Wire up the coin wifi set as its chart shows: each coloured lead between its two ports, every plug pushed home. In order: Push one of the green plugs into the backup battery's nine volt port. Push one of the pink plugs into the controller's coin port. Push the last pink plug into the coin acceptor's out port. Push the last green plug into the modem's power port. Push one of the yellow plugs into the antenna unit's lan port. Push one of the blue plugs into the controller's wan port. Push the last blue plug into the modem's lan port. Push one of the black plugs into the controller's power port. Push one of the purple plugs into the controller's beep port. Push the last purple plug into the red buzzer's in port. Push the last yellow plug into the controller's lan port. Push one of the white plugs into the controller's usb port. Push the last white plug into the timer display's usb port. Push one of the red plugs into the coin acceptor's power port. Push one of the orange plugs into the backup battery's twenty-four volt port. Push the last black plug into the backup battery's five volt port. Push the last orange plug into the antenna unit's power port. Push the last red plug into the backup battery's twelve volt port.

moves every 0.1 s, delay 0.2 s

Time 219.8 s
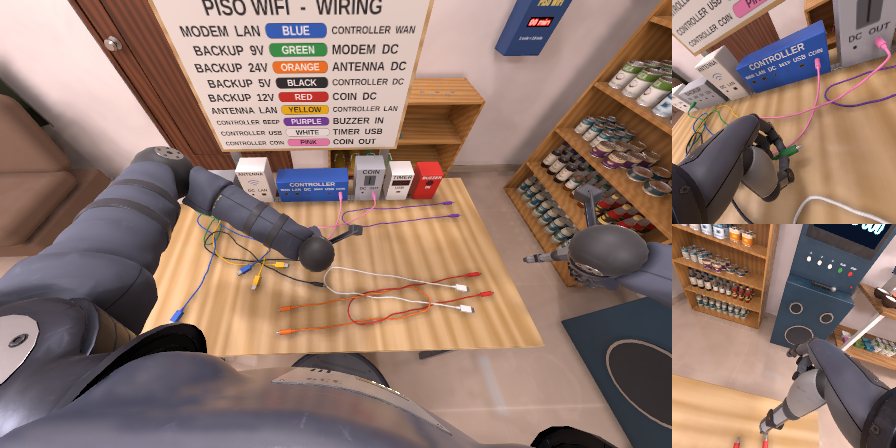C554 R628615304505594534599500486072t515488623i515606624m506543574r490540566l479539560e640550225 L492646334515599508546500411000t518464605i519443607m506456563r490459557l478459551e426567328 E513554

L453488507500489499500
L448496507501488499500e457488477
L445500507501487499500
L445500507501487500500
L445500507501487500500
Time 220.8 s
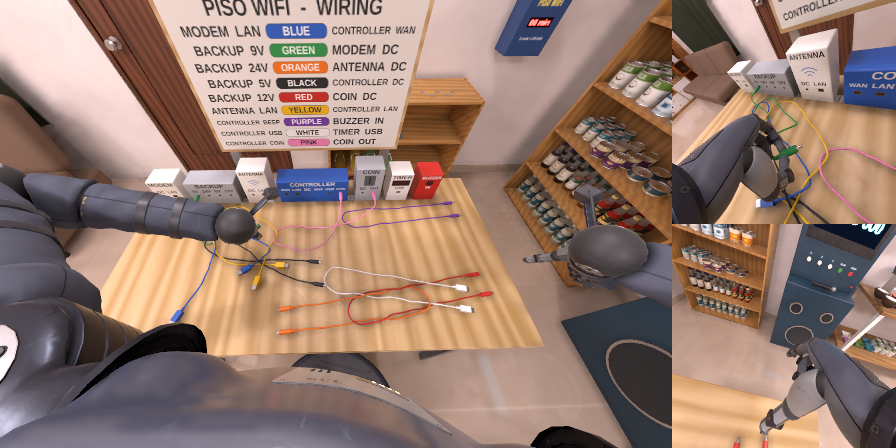C554 R628615304505594534599500486072t515488623i515606624m506543574r490540566l479539560e641550225 L441636342514598516577500437000t518464605i519443607m506455562r490457556l478458551e384555301 E513554

L446500507501487500500
L445500507502487500500
L445500508502487499500
L445500508502487500500
L445500507501487500500
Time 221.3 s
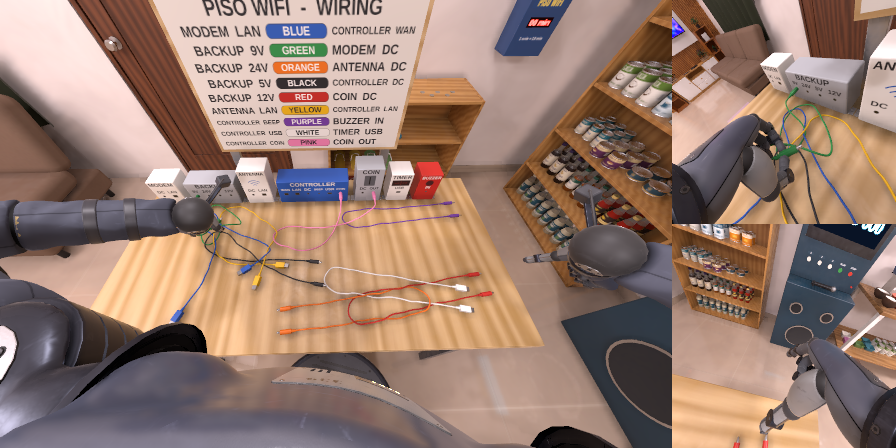C554 R628615304505594534599500486072t515488623i515606624m506543574r490540566l479539560e641550225 L412636346510597521590500457000t518464605i519443607m506455562r490457556l478458551e373553282 E513554

L446500507501487500500
L446500508502487500500
L446499508502487500500
L445500507501487500500
L447500508501488500500
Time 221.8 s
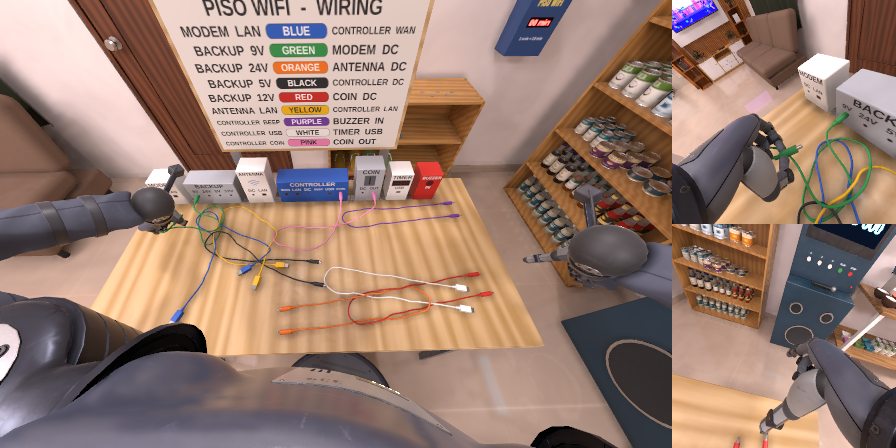C554 R628615304505594534599500486072t515488623i515606624m506543574r490540566l479539560e641550225 L383636351505597525598500479000t518464605i519443607m506455562r490457556l478458551e369552272 E513554

L455504510502489501500
L466508513501492501500
L480514516501495501500
L491517517
L498515514500499500500e507501522
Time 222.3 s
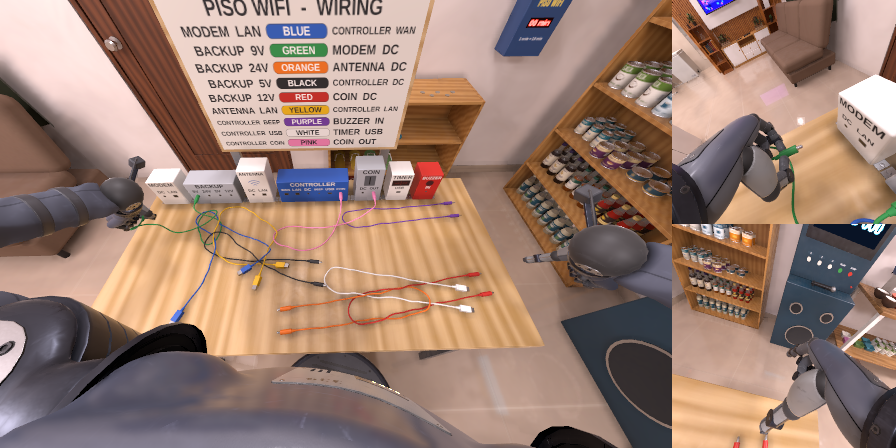C554 R628615304505594534599500486072t515488623i515606624m506543574r490540566l479539560e641550225 L358638357500596528600500499000t518464605i519443607m506455562r490457556l478458551e370553274 E513554

L500510509e505500516
L501504505e503499508
L500501501
hold
hold
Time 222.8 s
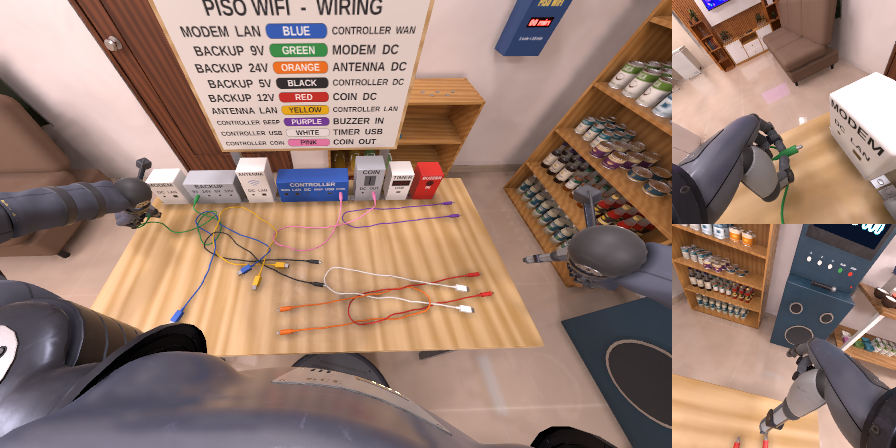C554 R628615304505594534599500486072t515488623i515606624m506543574r490540566l479539560e641550225 L355644363500596528600500502000t518464605i519443607m506455562r490457556l478458551e373554283 E513554

hold
L501501506498499500500
L501503513496497500500
L500505521494496500500
L500506524494495500500
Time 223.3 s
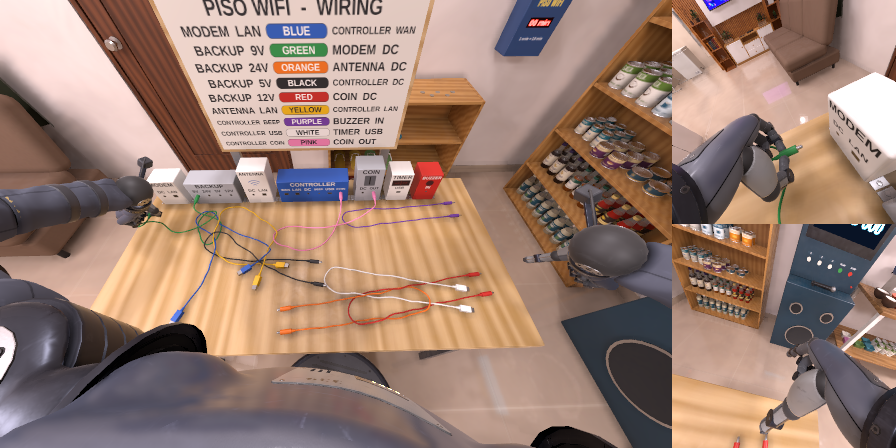C554 R628615304505594534599500486072t515488623i515606624m506543574r490540566l479539560e641550226 L356645366499597525600500504000t518464605i519443607m506455562r490457556l478458551e375554287 E513554

L500505523495496500500
L500503519496497500500
L500501514497498500500
L501500510
L500500507
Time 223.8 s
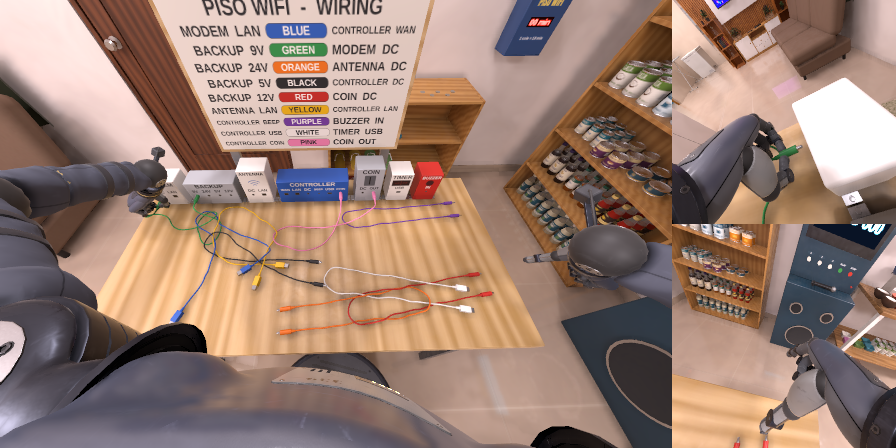C554 R628615304505594534599500486072t515488623i515606624m506543574r490540566l479539560e641550225 L356647375498598517600500510000t518464605i519443607m506455562r490457556l478458551e383557300 E513554

L500499506
L500499504
L500499503
L500500503
hold
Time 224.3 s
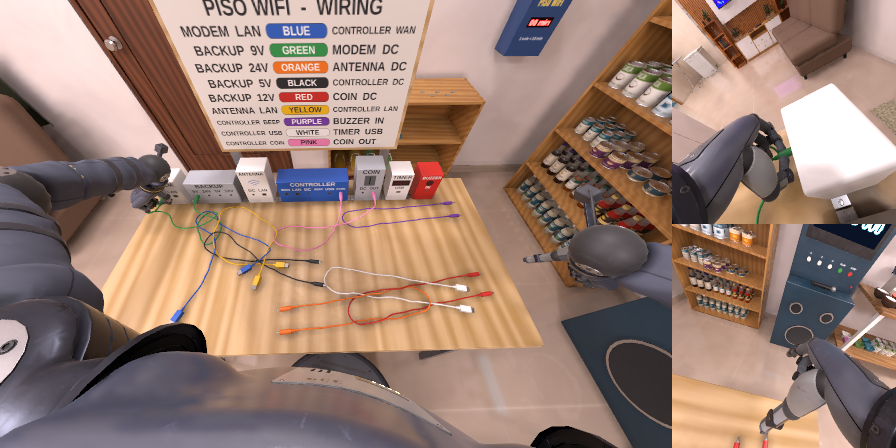C554 R628615304505594534599500486072t515488623i515606624m506543574r490540566l479539560e641550225 L356647378498599516599501510000t517464605i519443607m506455562r490457556l478458551e386558304 E513554

hold
hold
Lt503484491i503515490m500500501
Lt504482490i504517489
L501500502t504482489i504518488
L501499504
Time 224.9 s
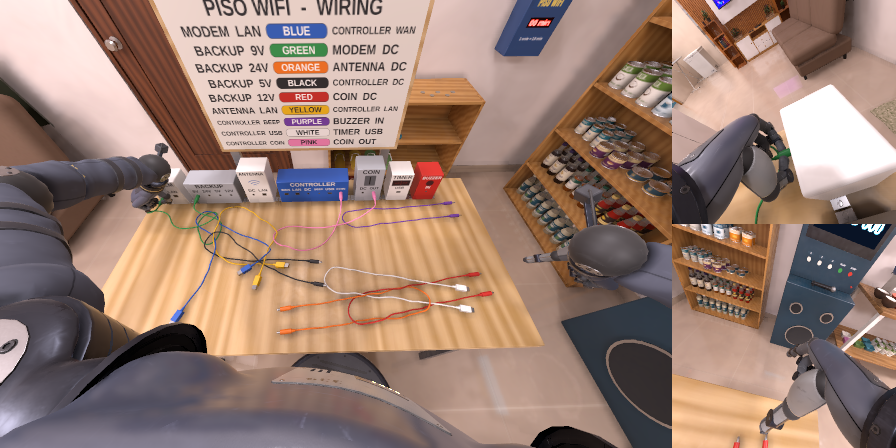C554 R628615304505594534599500486072t515488623i515606624m506543574r490540566l479539560e641550225 L355647379498599517599501510000t517464605i519443607m506455562r490457556l478458551e387558304 E513554

L501499506
L502500508
L502500509
L502500510
L502500510
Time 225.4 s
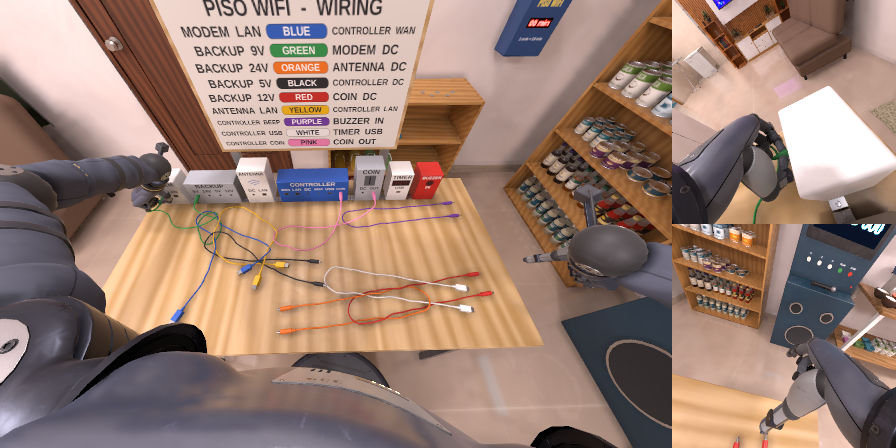C554 R628615304505594534599500486072t515488623i515606624m506543574r490540566l479539560e641550226 L355647380497599516599501510000t517463605i519444607m506455563r490457556l478458551e387559305 E513554

L502500511
L503500511
L504500511
hold
L503499508
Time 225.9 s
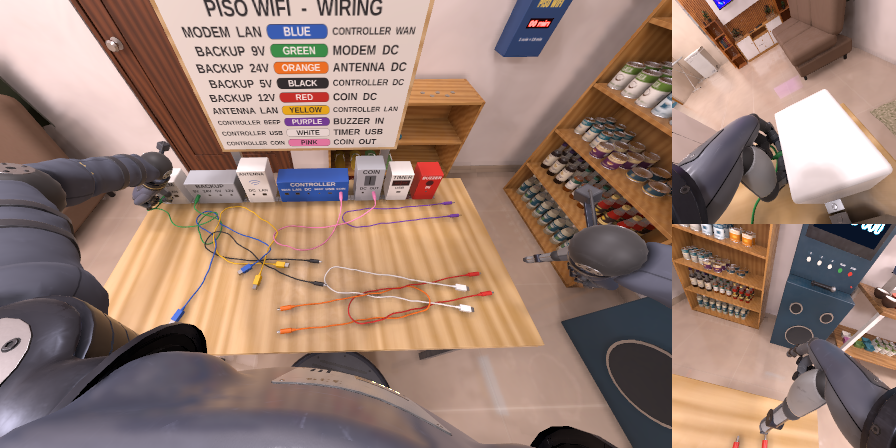C554 R628615304505594534599500486072t515488623i515606624m506543574r490540566l479539560e641550226 L355647382497599516599501510000t516463605i519443607m506455563r490457556l478458551e389559307 E513554

hold
L503499506t503490495i502510495
L503499503t501500500i500501500
L503499502t500502500i500499500
Lt500503501i500498499
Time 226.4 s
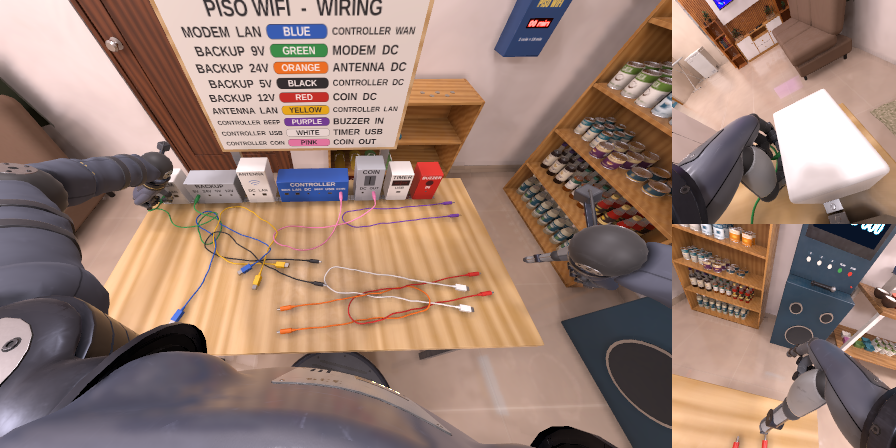C554 R628615304505594534599500486072t515488623i515606624m506543574r490540566l479539560e641550226 L355647381497599517599501511000t515463605i518443608m506455563r490457556l478458551e389559307 E513554

L502498501t500504501i500498499
L502494499t500507500i499494499m500501503r500501502l500501501
R500500500 L501486494t501505500i499494499m500502506r500503503l500500503
L502477488i499495499m500502507r500501505l500501503e486483486
L506473481500500499500t502501500i500498500m500500506r500501503l501502506
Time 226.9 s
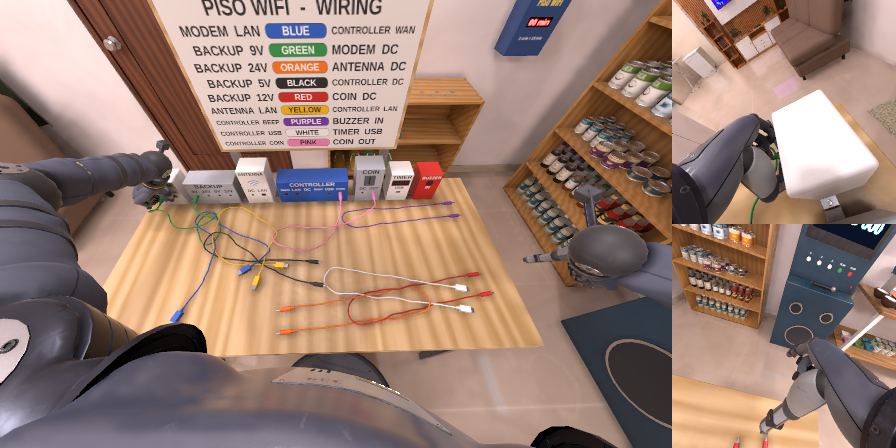C554 R628615304505594534599500486072t515488623i515606624m506543574r490540566l479539560e641550225 L356646381498599517600500510007t515468606i518438608m506455564r490457556l478458551e388558305 E513554

L512473474i500500501m500500505r500500502
L513478472500500499500r500500502l500500503
L512485478i500501500r500500502l500500502
L508493487t500501501r500500502
L503498495r500500502
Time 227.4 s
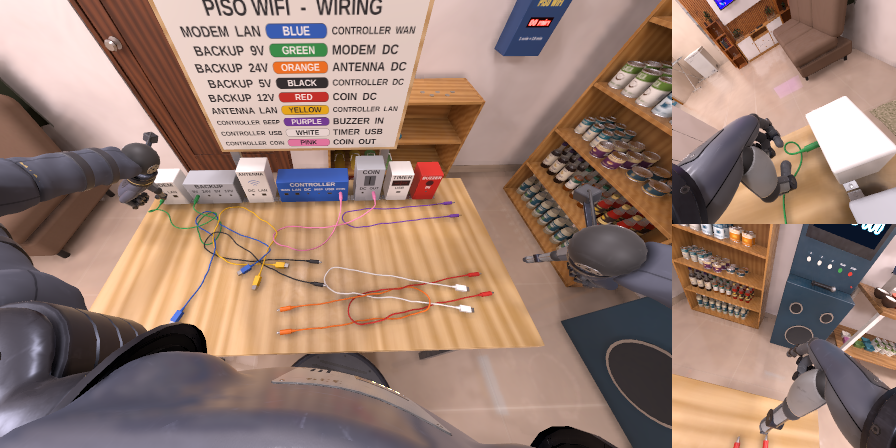C554 R628615304505594534599500486072t515488623i515606624m506543574r490540566l479539560e641550226 L361632370499599517600500510011t517471606i517433608m506457574r490459562l478460558e376551290 E513554

Lr500500502
Lm500500501r500500502
hold
Lt500501501i500499502
L501500500t501506509i499491511m499499510
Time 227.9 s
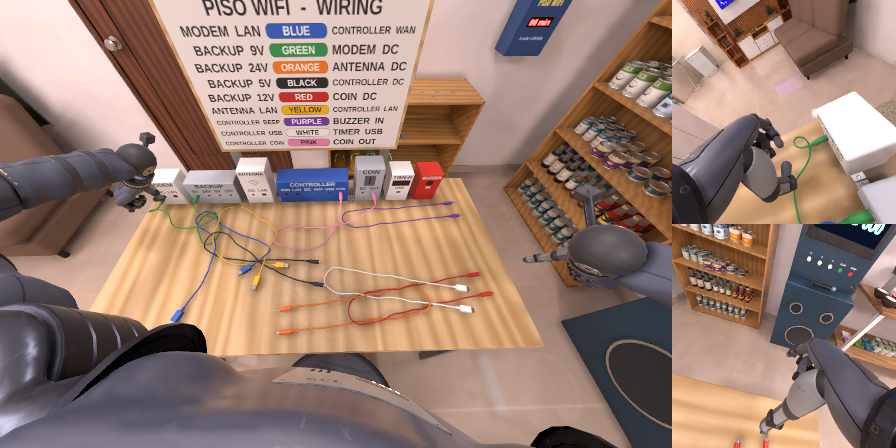C554 R628615304505594534599500486072t515488623i515606624m506543574r490540566l479539560e641550225 L362631367499599517599499510012t517472607i517434608m506457574r490459565l478461559e376551289 E513554

Lt500520516i500476517m498485534
Lt499531515i504467513m499463546
Lt500530508i507473505m501443537r500501501
Lt499520500m502457516
Lt498509498i503496499m501475502
